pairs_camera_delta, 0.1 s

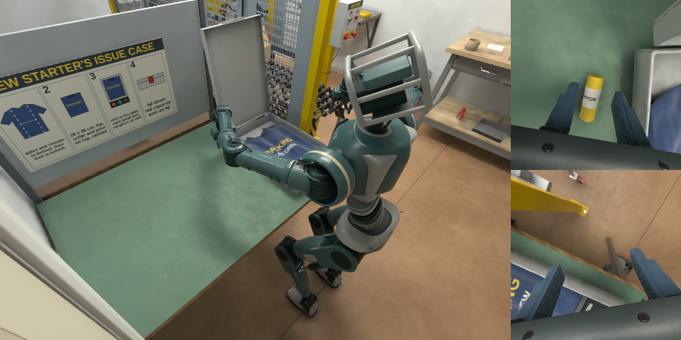R 424 -299 1338, 0 61 80, 99 10 -7, 77. L -160 -126 1331, -10 60 80, 88 -32 36, 39. Base. Camera 907, 2 -71 -70

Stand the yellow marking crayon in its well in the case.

R: position x=+0 y=+0 z=+0 | L: position x=-3 y=+7 z=+10 rotation rx=+0.2 ry=-0.2 rz=-0.1 | base forward=+0 left=+0 turn_left=+0.0
